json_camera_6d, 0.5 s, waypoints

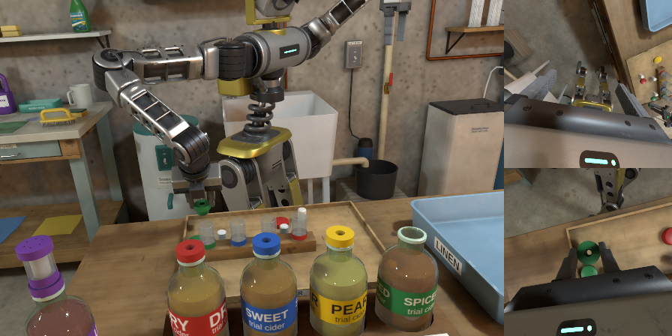R -125 86 960, 1 64 77, 100 -8 5, 39. L 408 -370 1099, 5 92 38, -57 34 -74, 110. Base. Camera 529, -5 -92 -38
{"right": {"position": [-0.125, 0.086, 0.960], "rotation": [-0.097, -0.768, 0.634, 0.995, -0.082, 0.054], "gripper": 0.039}, "left": {"position": [0.408, -0.370, 1.099], "rotation": [0.817, 0.179, -0.548, -0.573, 0.343, -0.744], "gripper": 0.110}, "base": [0.000, 0.000, 0.000]}

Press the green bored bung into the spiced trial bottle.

{"right": {"position": [-0.049, 0.050, 0.872], "rotation": [0.372, -0.761, 0.532, 0.891, 0.131, -0.436], "gripper": 0.024}, "left": {"position": [0.408, -0.369, 1.099], "rotation": [0.817, 0.179, -0.548, -0.574, 0.343, -0.744], "gripper": 0.110}, "base": [0.000, 0.000, 0.000]}
